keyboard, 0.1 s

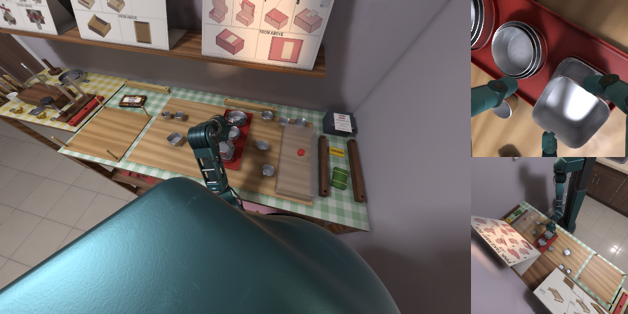R -56 543 418, 9 94 33, -26 34 -90, 80, tips 0 -47 152, 42 24 153, -42 24 153. Base. Head 49 59. Camera 651, 0 85 52, 100 0 0

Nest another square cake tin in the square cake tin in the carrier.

> d1 r1 x15 index -1 0 0 middle 1 0 0
